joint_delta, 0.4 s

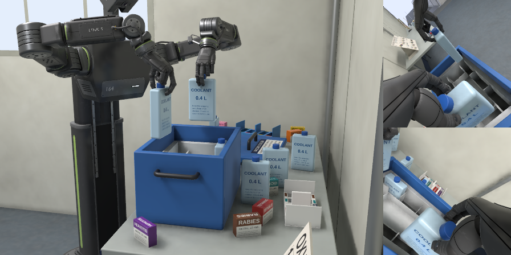R joints 112 44 -96 101 95 -68 25, 535 -122 395, -10 -6 -99, 82 56 -12, 29, tips 16 18 104, 19 60 105, 6 59 105, -9 36 47, -18 36 43. L joints 112 51 -93 114 104 -67 9, 458 116 396, -7 9 -99, -56 82 12, 29, tips 13 -18 105, 19 -59 106, 5 -59 105, -9 -36 47, -18 -35 43. Torso joints 700. Base. Camera 1564 -883 580, -74 63 -23, 65 76 0

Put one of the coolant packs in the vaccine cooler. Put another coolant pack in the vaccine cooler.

R453507481525444548524485t500527491i499485496m499487495r500499500l500500500 L448503475525434555526485t502474492i499513497m499514495r500500500l500500500 B500500500
